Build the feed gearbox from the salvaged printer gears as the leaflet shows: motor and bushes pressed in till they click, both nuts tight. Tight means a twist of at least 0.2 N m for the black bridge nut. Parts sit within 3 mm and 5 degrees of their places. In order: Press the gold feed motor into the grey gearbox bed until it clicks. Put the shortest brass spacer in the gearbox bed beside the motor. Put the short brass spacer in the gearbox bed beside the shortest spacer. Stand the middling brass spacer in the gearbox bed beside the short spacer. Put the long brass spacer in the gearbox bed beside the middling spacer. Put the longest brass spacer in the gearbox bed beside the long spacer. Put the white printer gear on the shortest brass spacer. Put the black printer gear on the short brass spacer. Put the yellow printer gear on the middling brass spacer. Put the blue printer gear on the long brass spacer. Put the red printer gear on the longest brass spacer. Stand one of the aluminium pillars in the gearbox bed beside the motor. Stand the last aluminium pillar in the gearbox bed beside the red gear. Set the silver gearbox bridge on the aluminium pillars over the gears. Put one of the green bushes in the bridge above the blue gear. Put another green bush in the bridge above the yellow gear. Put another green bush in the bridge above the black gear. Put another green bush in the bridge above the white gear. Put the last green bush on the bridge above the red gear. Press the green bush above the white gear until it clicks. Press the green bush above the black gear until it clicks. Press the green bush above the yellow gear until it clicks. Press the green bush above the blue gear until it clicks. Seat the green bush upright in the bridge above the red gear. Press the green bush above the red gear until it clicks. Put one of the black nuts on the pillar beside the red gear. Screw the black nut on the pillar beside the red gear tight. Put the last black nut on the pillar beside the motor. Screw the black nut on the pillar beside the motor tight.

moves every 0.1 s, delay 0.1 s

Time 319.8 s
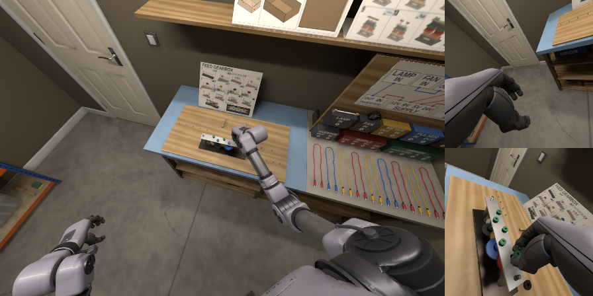C562 R520683362496600502451497587008t515533624i521556626m505557625r488543555l472540551e561648265 L380665249500600500549500413044t515482624i523424626m505424625r487424622l466423609e422637155 E471562

R499500500
hold
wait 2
R500501500501499501500
R500503500
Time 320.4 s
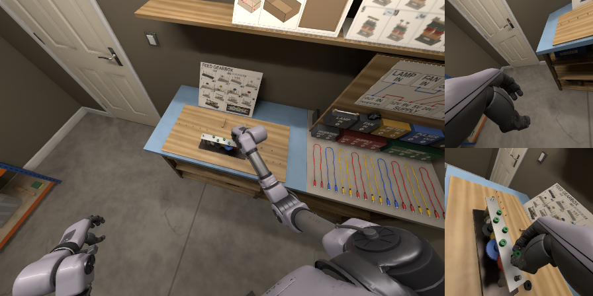C562 R520683362496600502451497587008t515533624i521556626m505557625r488543555l472540551e560648265 L380665249500600500549500413044t515482624i523424626m505424625r487424622l466423609e422637155 E471562

R501505500
R500505500
R500504500
R500503499
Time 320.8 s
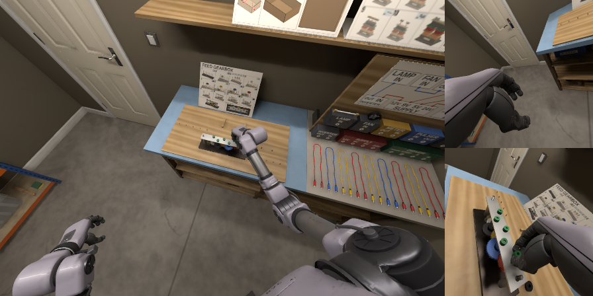C562 R520685362495600502451495587008t515533624i521556626m505557625r488543555l472540551e561649265 L380665249500600500549500413044t515482624i523424626m505424625r487424622l466423609e422637155 E471562

hold
hold
Rt501507498m500497499r500500501
hold
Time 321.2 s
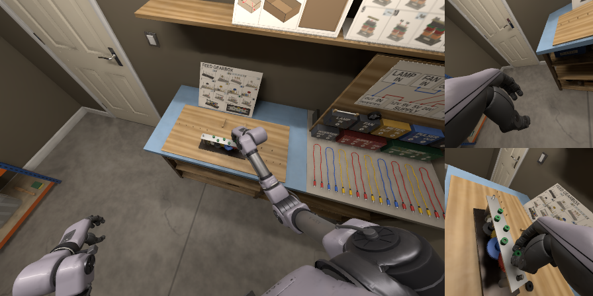C562 R520685362495600503451495587008t515534624i521556626m505557625r488543555l472540551e561649264 L380665249500600500549500413044t515482624i523424626m505424625r487424622l466423609e422637155 E471562

R500502500
R500503500
R500503500
hold
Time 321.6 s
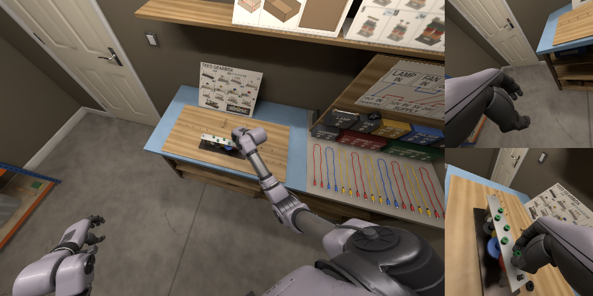C562 R520686362495600502451496587008t515534624i521556626m505557625r488543556l472540551e561649264 L380665249500600500549500413044t515482624i523424626m505424625r487424622l466423609e422637155 E471562

Rt501508498m500495498
Rt501509498i500495498
Rt501507498i500496498m500496498
Rt500502499i500499499m500499499
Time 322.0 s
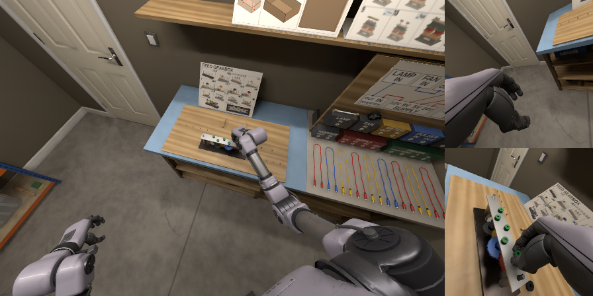C562 R520686362495600502451496587008t515534624i521556626m505557625r488543556l472540551e561649264 L380665249500600500549500413044t515482624i523424626m505424625r487424622l466423609e422637155 E471562

R500502499t500499500i500501500m500501500
hold
R500501499t500499500i500501500m500501500
R500500500t500498500i500501500m500501500
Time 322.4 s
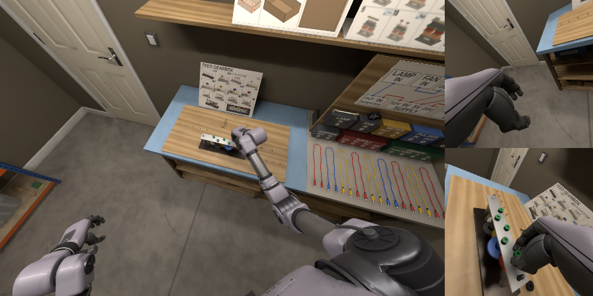C562 R520686362495600502451496587010t515533624i521558626m505558626r488543556l472540551e561649264 L380665249500600500549500413044t515482624i523424626m505424625r487424622l466423609e422637155 E471562

R500497500t500496500i500503500m500503500
R500491500t500491501i501509500m500509500r500499503l500499502
R500486500t500490501i501512500m500511500r500499505l501498505
R500488500t500494500i501509500m500508500r500499505l501498506
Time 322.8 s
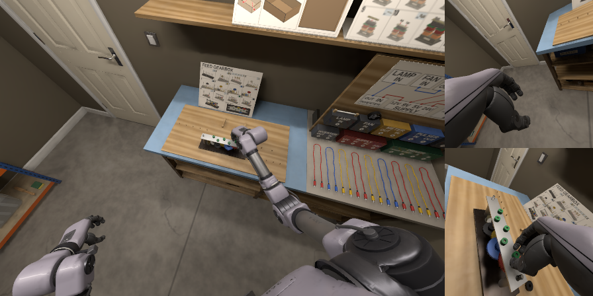C562 R520684362495600502451496587021t515527624i522564626m505564625r488542558l472539552e561649265 L380665249500600500549500413044t515482624i523424626m505424625r487424622l466423609e422637155 E471562

Ri500504500m500503500r500499505l500499505
Rt500501500r500499504l500500504
Rr500498504
R500499500t500502500i500498500m500498500l500500502
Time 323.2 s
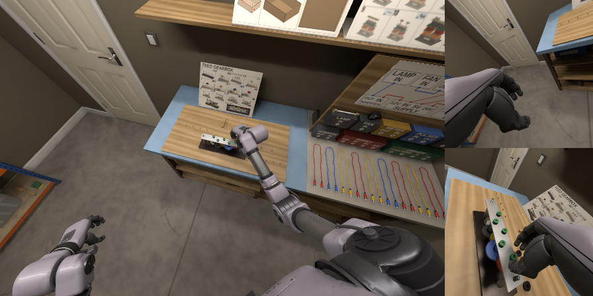C562 R520682362495600502451496587031t515524624i523570626m505570626r489541564l473538558e561649265 L380665249500600500549500413044t515482624i523424626m505424625r487424622l466423609e422637155 E471562

R500492500500499500500t500506500i499494500m500495500
R500486500500496499500m500495500
R500487500500489499500i499494500m500494500
R500494500500484499500t500504500i499494500m500494500
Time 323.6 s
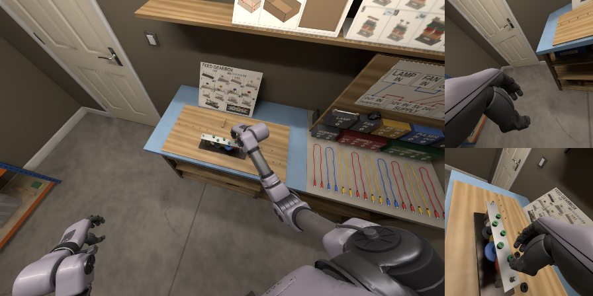C562 R520678362496600502447496585021t515529624i522565626m505565626r489540566l473538560e562648266 L380665249500600500549500413044t515482624i523424626m505424625r487424622l466423609e422637155 E471562

R501498500500481498500t499504500i499494500m500494500
R500499500499481498500t499504500i499494500m500494500
R500500499499481498500t500505500i499494500m500494500
R500503499499482499500t500505500i499494500m500494500
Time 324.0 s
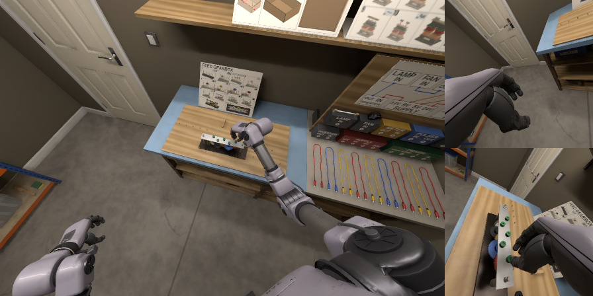C562 R520677361498600501427498568010t515533624i521558626m505558626r489540566l473538560e565646271 L380665249500600500549500413044t515482624i523424626m505424625r487424622l466423609e422637155 E471562

R501504499500484499500t500505500i499494500m500494500
R501503500500489499500t500505500
R500502500499494500500t500505500i500497499
Rm500499499
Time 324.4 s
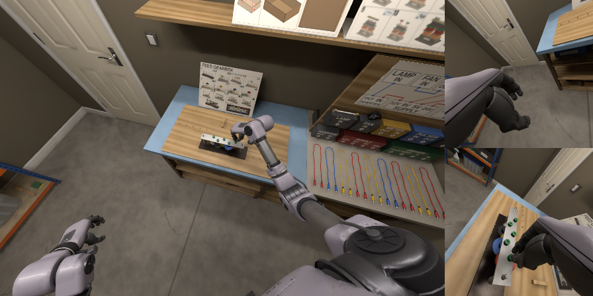C562 R520679361500600500415500552000t515539625i521552626m505551626r489540566l473538560e567644275 L380665249500600500549500413044t515482624i523424626m505424625r487424622l466423609e422637155 E471562

R500500500500500500500t501508497i500495498m500496498l500500499
Rt502516493i499491496m500492495r500501498l500500497
Rt502518492i499489495m500491495r500500497
R500501500t501508497i500494498m500496498r500500497
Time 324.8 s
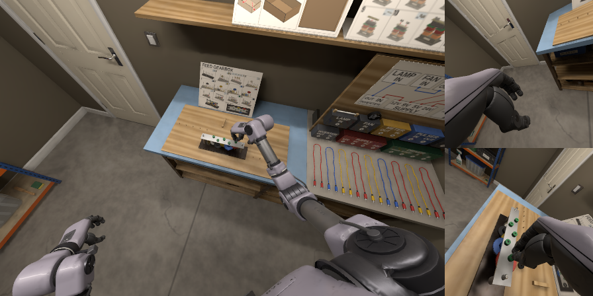C562 R520679361500600500414500551000t515542624i521551625m505549624r489540565l473538558e568644275 L380665249500600500549500413044t515482624i523424626m505424625r487424622l466423609e422637155 E471562

R501504500t501501499i500497499m500500501r500500497l500500498
R501509500i500498499r500500497l500500498
R501511500l500500498
R500510499t500503499m500499499r500501498l500501499
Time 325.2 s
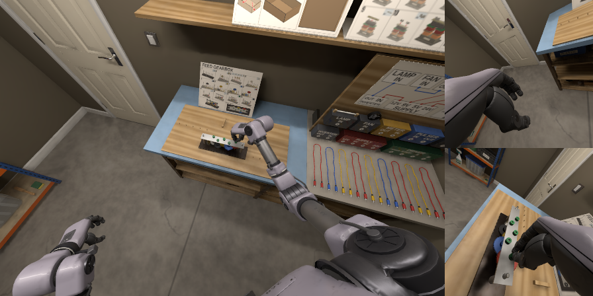C562 R520681361500600500414500552000t515541624i521551625m505549625r489540561l473538555e568644275 L380665249500600500549500413044t515482624i523424626m505424625r487424622l466423609e422637155 E471562

R500511499
R500513500r500501500
R501513500
R502516498
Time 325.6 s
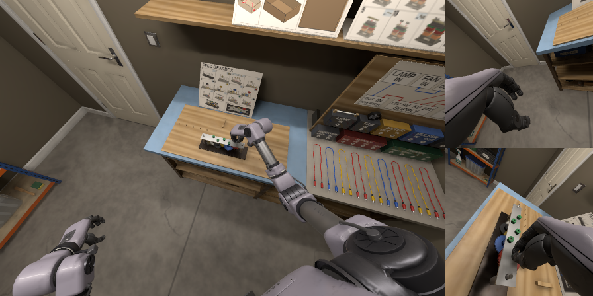C562 R520684361499600501414499551000t514540624i521549624m505547623r488541560l473539555e567644274 L380665249500600500549500413044t515482624i523424626m505424625r487424622l466423609e422637155 E471562

R503516498t502514495i500496499m500497499
R504514498t503524490i499492497m500493497
R504508497t504529487i499489495m500491495r500501498l500501498
R504500497i499488495m500490495r500501497
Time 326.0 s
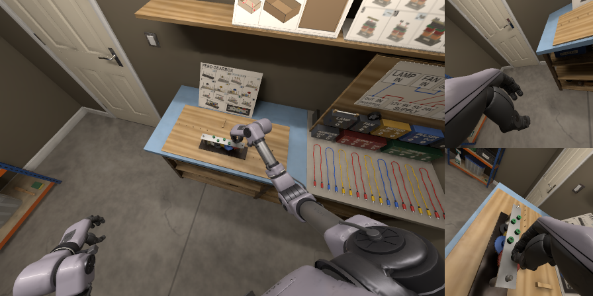C562 R519684362499600501414498551000t514540624i520547624m505546623r488541560l473539554e567645274 L380666249500600500549500413044t515482624i523424626m505424625r487424622l466423609e422637154 E471562

R504493497i499486494
R502486498i499487494m500491494r500501498l500501498
R500481500
R499482501r500501499
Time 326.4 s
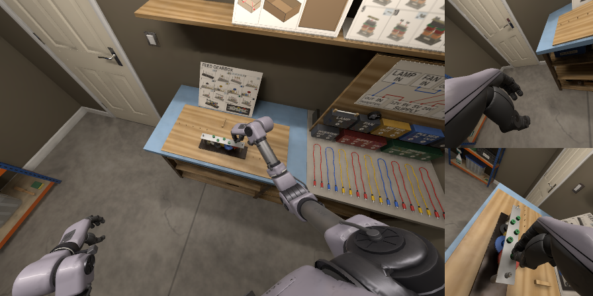C562 R521680361500600500414499552000t514542623i521549625m505546623r488543557l472540552e568644275 L380665249500600500549500413044t515482624i523424626m505424625r487424622l466423609e422637155 E471562

R500489500
Rr500500499
hold
Rt504522490i499489495m500493496r500500499l500500499
R501500501t503517492i499492496m500496497r500501498l500501498
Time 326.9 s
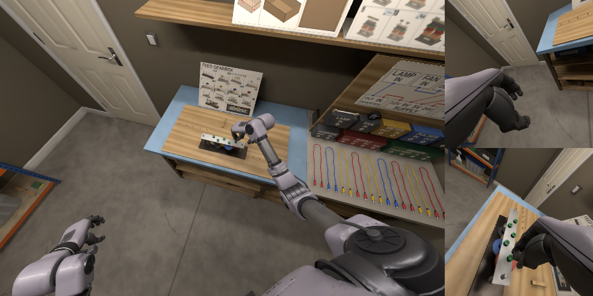C562 R521677361500600500414500552000t514542623i521549625m505546623r488543556l472540551e568644276 L380665249500600500549500413044t515482624i523424626m505424625r487424622l466423609e422637155 E471562

R507497504t501506496i500502499m500506500r500500501l500499500
R516496509t500484500i502518502m500521502r500499505l500499504
R527502515t500469501i503531501m500529503r500497510l501497508
R533513519t500469502i503527501m500527502r500498506l500499505
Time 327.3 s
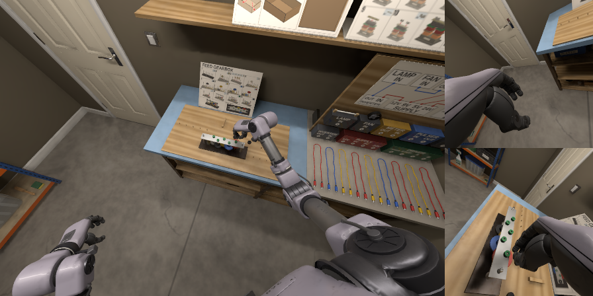C562 R525676363500600500414500552006t515537622i521559626m505558624r488542558l472540552e571643277 L380665249500600500548500413044t515482624i523424626m505424625r487424622l466423609e422637155 E471562

R534525519i502517499m500518500r500499505l500499505
R529532516r500499503l500499503
R525537513t500498500r500499503
R523539513
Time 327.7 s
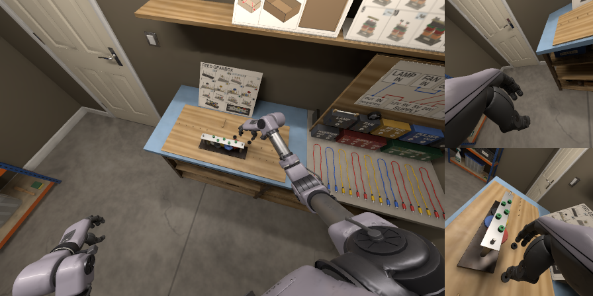C562 R538687370499600500414500551055t514511624i524582626m505582625r489540565l473538559e579639282 L380665249500600500549500413044t515482624i523424626m505424625r487424622l466423609e422637155 E471562

R518532510
R512523507t501501501i500499500m500499500
R506513504t501501500
hold
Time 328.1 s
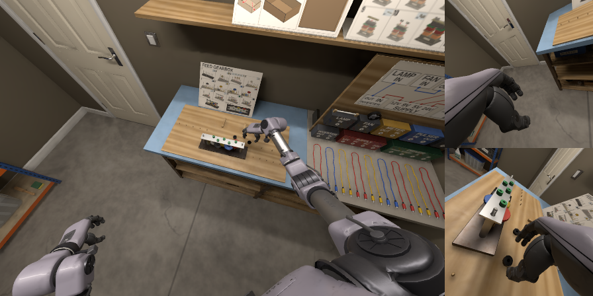C562 R545699374499600500414500552055t515511624i524582626m505582625r489540566l473537559e578636285 L380665249500600500549500413044t515482624i523424626m505424625r487424622l466423609e422637155 E471562

hold
R500500499
R500502500t500502500i500498500m500498500
R500510500t500505500i500495500m500495500
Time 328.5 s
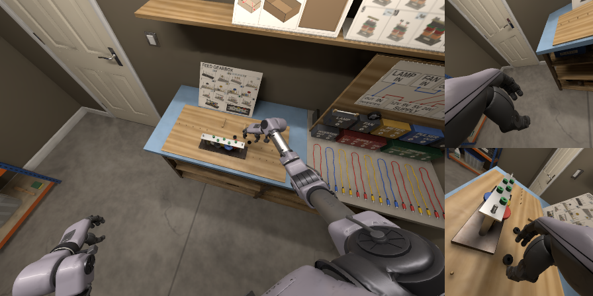C562 R545699374500600500414500552054t515512624i524581626m505581625r489540566l473537559e578636286 L380665249500600500549500413044t515482624i523424626m505424625r487424622l466423609e422637155 E471562

R500519500m500495500
R500522499t500504500i500495500m500495500
R500519499t500504500i499495500m500495500
R500513500i499494500m500495500
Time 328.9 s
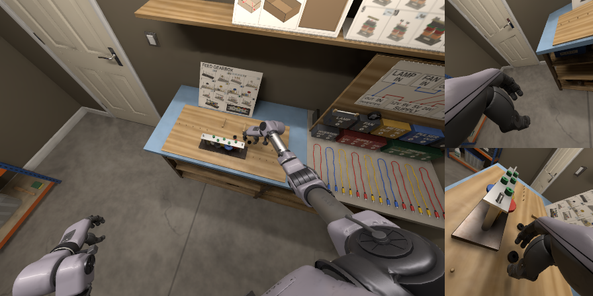C562 R545706374499600500414499552043t515517624i523576626m505576625r489540566l473537559e575636287 L380665249500600500549500413044t515482624i523424626m505424625r487424622l466423609e422637155 E471562

R500509500500500499500t500503500i499494500m500495500
Rt500503500i499494500m500495500
R500503500t500504500i499494500m500495500
Ri499494500m500495500
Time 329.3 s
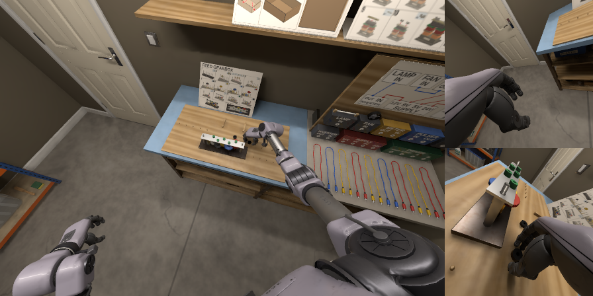C562 R545710374500600500414500551033t515521624i522568626m505569625r489540566l473537559e573635288 L380665249500600500549500413044t515482624i523424626m505424625r487424622l466423609e422637155 E471562

Rt500504500i499494500m500495500
Rt500504500i499494500m500495500
Rt500504500i499494500m500495500
Rt500504500i499493499m500495500
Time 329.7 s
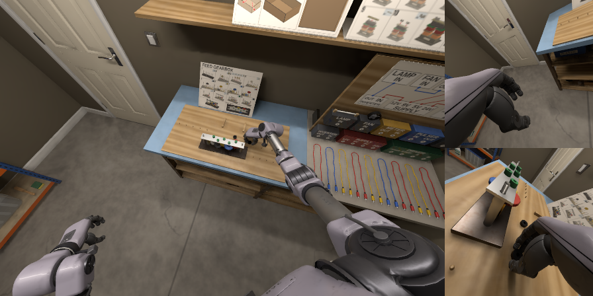C562 R545710374500600500414500551022t515525624i522561626m505563625r489540566l473537559e572635288 L380665249500600500549500413044t515482624i523424626m505424625r487424622l466423609e422637155 E471562

Rt500501500i499493499m500495500
R500498500t500503499i500497499m500499499
R500488499500499500500t500510498i500496498m500497498r500500499l500500499
R500477499500498500500t501518496i500494498m500495497r500500497l500500497
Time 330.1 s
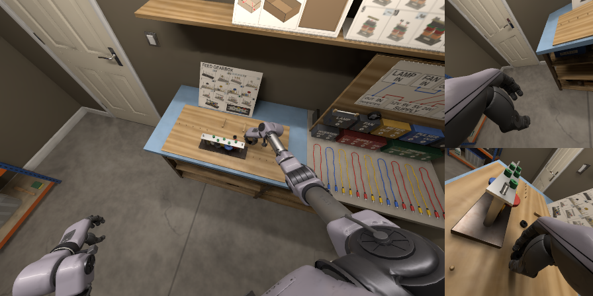C562 R545709374500600500414500551019t515525624i521557626m505560625r489540566l473537559e573635288 L380665249500600500549500413044t515482624i523424626m505424625r487424622l466423609e422637155 E471562

R498471497500494500500t502519495i499492497m500493497
R496470495500489500500t502518495i499490497m500492497r500500497
R494473493500485501500i499489496m500491496r500500497l500500498
R493474493500483501500l500500498
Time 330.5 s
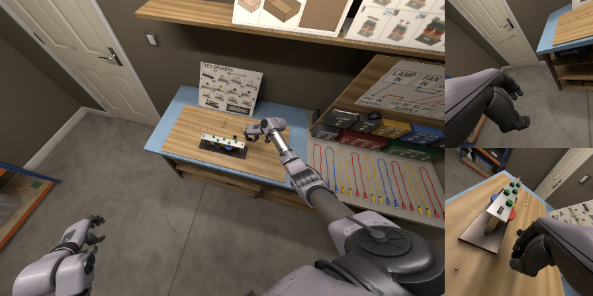C562 R544698373501600500409500542016t515528624i521558626m505561625r489540563l473537556e577636286 L380665249500600500548500413044t515482624i523424626m505424625r487424622l466423609e422637155 E471562

R493475493500483500500r500500497l500500498
R493475493499483500500r500501497l500501498
R493475493499484500500
R493475493499484500500
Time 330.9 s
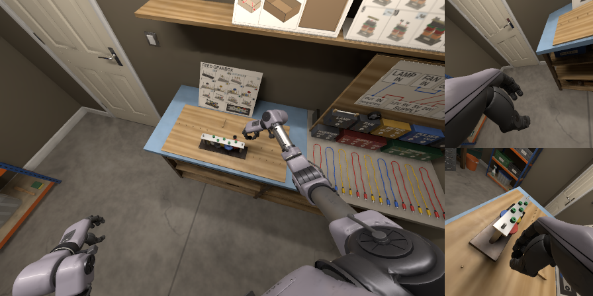C562 R541687369500600500402500519016t515528624i521557626m505560625r489541559l473538554e579634288 L380665249500600500549500413044t515482624i523424626m505424625r487424622l466423609e422637155 E471562

R493478492500483500500r500501498l500501498
R492482492500482501500
R492486492499482500500
R492487492499482500500t502518495m500491497r500501499l500501499
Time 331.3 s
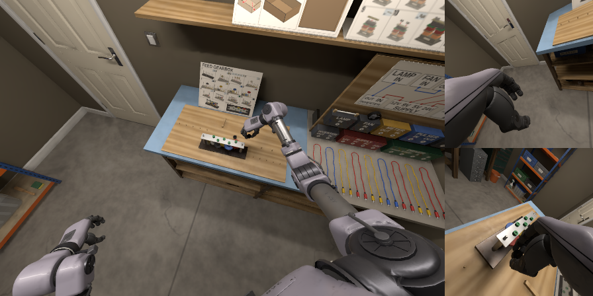C562 R538679366500600501400500494016t515528624i521557626m505560625r488542557l473539552e578632291 L380665249500600500549500413044t515482624i523424626m505424625r487424622l466423609e422637155 E471562

R492490491499482500500
R492493491499482500500
R491496491500482500500
R492498492500481500500
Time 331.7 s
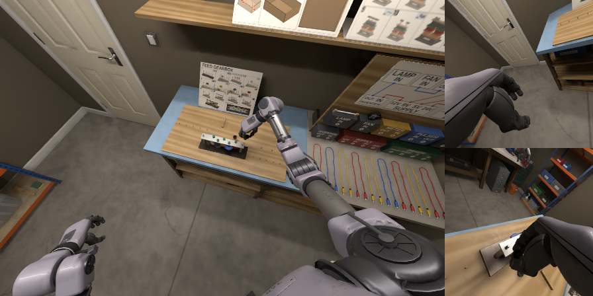C562 R534675363500600500405500469016t515528624i521557626m505560626r488543556l472540551e573630295 L380665249500600500549500413044t515482624i523424626m505424625r487424622l466423609e422637155 E471562

R492500491499481500500
R492500492499481500500
R492505491500482500500
R493511491500483500500
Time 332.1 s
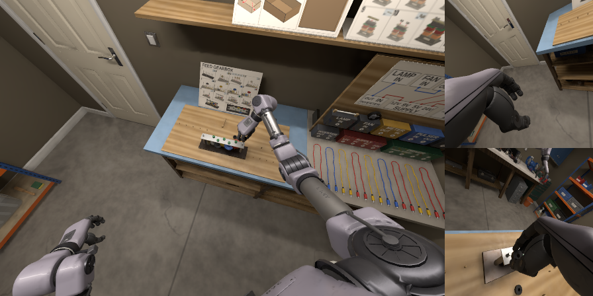C562 R531675359500600500417500444016t515528624i521557626m505560626r488543556l472540551e565628297 L380665249500600500549500413044t515482624i523424626m505424625r487424622l466423609e422637155 E471562

R494514493500487499500
R496512496500490499500
R498506498
R499502499500498500500
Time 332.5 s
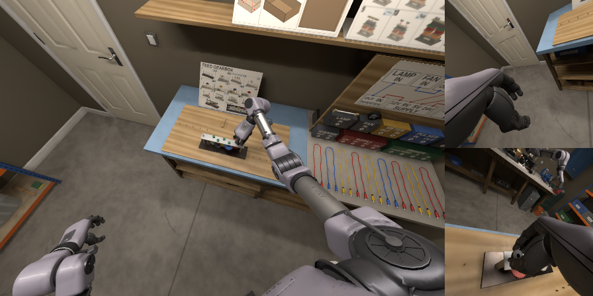C562 R529680357500600500428500431016t515528624i521557626m505560626r488543556l472540551e559627298 L380665249500600500549500413044t515482624i523424626m505424625r487424622l466423609e422637155 E471562

hold
hold
R501502500
R502504500
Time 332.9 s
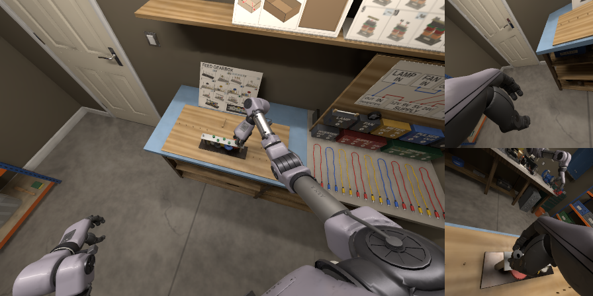C562 R529680356500600500428500430016t515528624i521557626m505560626r488543556l472540551e558627298 L380665249500600500549500413044t515482624i523424626m505424625r487424622l466423609e422637155 E471562

hold
hold
hold
R501500500
hold
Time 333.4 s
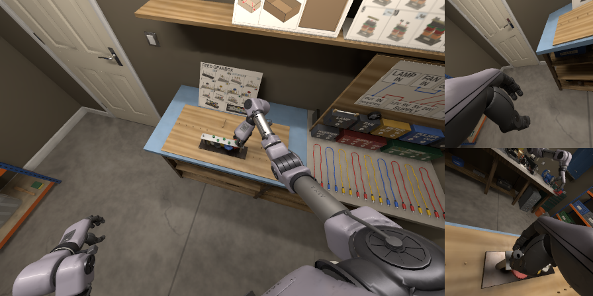C562 R529681356500600500428500430016t515528624i521557626m505560626r488543556l472540551e558627298 L380665249500600500549500413044t515482624i523424626m505424625r487424622l466423609e422637155 E471562

hold
hold
R500502500t503518495i499490497m500491496
R500505500
R500506500
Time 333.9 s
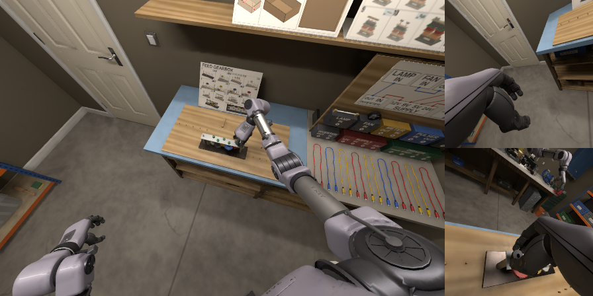C562 R530682356500600500428500430016t515528624i521557626m505560626r488543556l472540551e558627298 L380665249500600500549500413044t515482624i523424626m505424625r487424622l466423609e422637155 E471562

R500505500
hold
hold
hold
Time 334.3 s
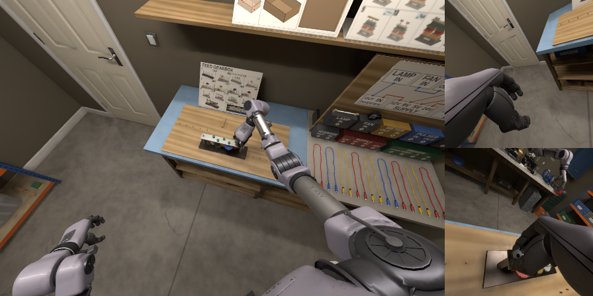C562 R530684356500600500428500430016t516528624i521557626m505560625r488543556l472540551e558627298 L380665249500600500549500413044t515482624i523424626m505424625r487424622l466423609e422637155 E471562

R500503500
R500506500
R500505500
hold
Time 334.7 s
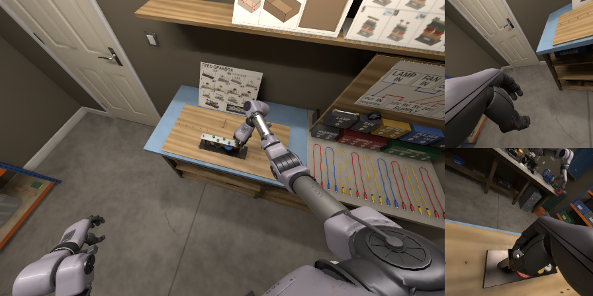C562 R529685356500600500428500430016t516528624i521557626m505560625r488543556l472540551e557627298 L380665249500600500549500413044t515482624i523424626m505424625r487424622l466423609e422637155 E471562

hold
R500502500500522500500
R499502501500544500500
R499502501500554500500
R499502501500554500500
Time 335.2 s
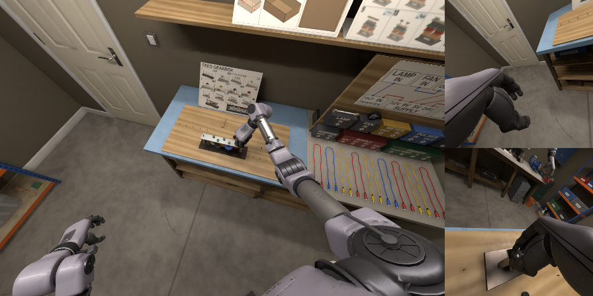C562 R529685357501600500411501454016t516528624i521558626m505560625r488543556l472540551e565632293 L380665249500600500548500413044t515482624i523424626m505424625r487424622l466423609e422637155 E471562

R500502502500555501500
R500502502501554501500
R500502502501554500500
R501502502501555500500t500518495
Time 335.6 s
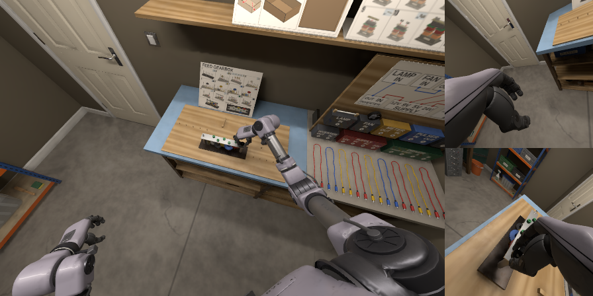C562 R528685357501600499404501527016t517528624i521558626m505560625r488543556l472540551e576642277 L380665249500600500548500413044t515482624i523424626m505424625r487424622l466423609e422637155 E471562

R501502503500555500500
R502502503501556500500
R502502503501554499500
R503502502501555499500
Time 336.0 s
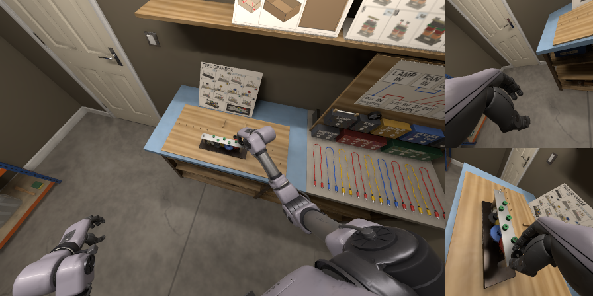C562 R528688360499600499450501586016t516527624i521557626m505559625r488543556l472540551e569652265 L380668250500600500549500413044t515482624i523424626m505424625r487424622l466423609e423640155 E471562

R503502502500554499500
R504502501500554499500
R504502501500555498500
R504502500500554498500
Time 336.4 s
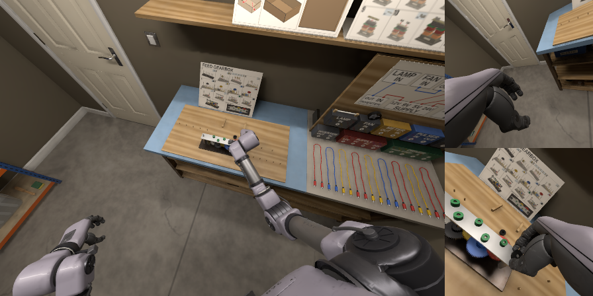C562 R529685359498600499525501597016t516527625i521557626m505559625r488543556l472540551e551649259 L380665249499600500549500413044t515482624i523424626m505424625r487424622l466423609e422637155 E471562

R504502500500554498500
R504502499500554499500
R504502499499555499500
R504502498499554499500
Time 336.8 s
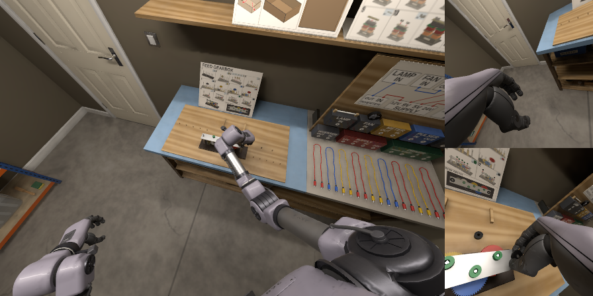C562 R530685359499600501585501552016t515527625i521556626m505559625r488543556l472540551e538643269 L380665249499600500549500413044t515482624i523424626m505424625r487424622l466423609e422637155 E471562

R503502498499555499500
R503502497499551499500
R502501497499534499500
R502501498499514499500i500493497m500493497
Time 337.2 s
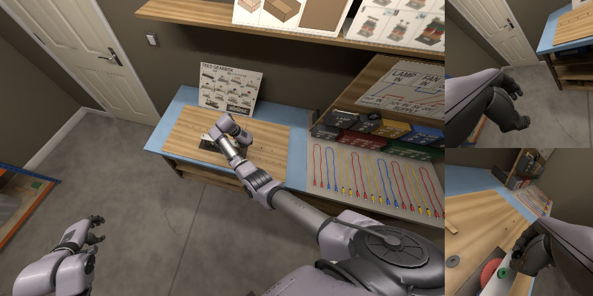C562 R531685359499600501598501480016t514527625i521556626m505559625r488543556l472540551e531630286 L380665249500600500549500413044t515482624i523424626m505424625r487424622l466423609e422637155 E471562

hold
hold
R501502499499499500500t501515496i500494498m500495498
R501501499500498500500t500505499i500498499m500498499
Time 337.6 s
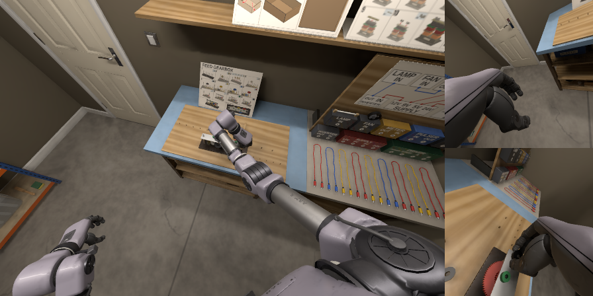C562 R531685358500600500595500468016t515527625i521556625m505559625r488543556l472540551e531627289 L380665249500600500549500413044t515482624i523424626m505424625r487424622l466423609e422637155 E471562

R501498499t500499500i500501500m500501500
R501495499500496500500
R500494501500477500500t500500499i500501500m500501500
R499495501500457500500t500500499i500501500m500501500
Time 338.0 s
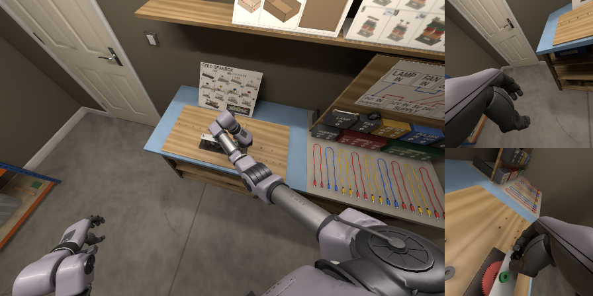C562 R531684358500600500596500471020t515524625i521557625m505560625r488543556l472540551e531628288 L380665249500600500549500413044t515482624i523424626m505424625r487424622l466423609e422637155 E471562

R499499500500446500500t500497500i500503500m500503500
R499500501500444500500t500494500i501508500m500508500r500499503l500499502
R498500501501442500500i501512500m500509500r500498506l500499504
R497500500501443500500t500499500r500497507l500499504
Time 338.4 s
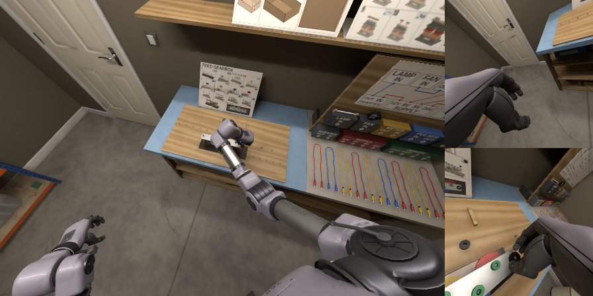C562 R530683359499600499592501539025t515522624i522560625m505564625r488542556l472540551e536641273 L380665249500600500548500413044t515482624i523424626m505424625r487424622l466423609e422637155 E471562

R498500500501442500500t500502500m500503500r500499506l500499505
R498500500501443500500t500504500r500500504l500499504
R498499499501443501500r500500503l500499504
R498499499501443501500
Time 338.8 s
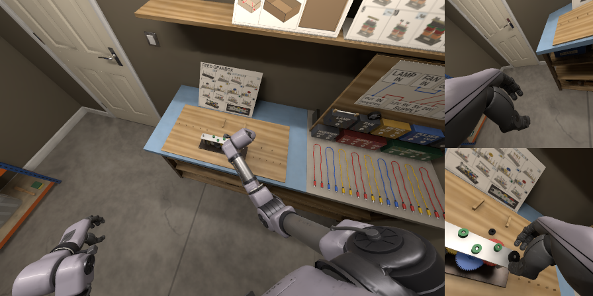C562 R529683359501600499536501593034t515522624i523570625m505570625r489540564l473538557e548649261 L380665249500600500548500413044t515482624i523424626m505424625r487424622l466423609e422637155 E471562

R499499499501443501500r500500501
R499499499500442501500
R499499498500443502500
R499499498500443502500
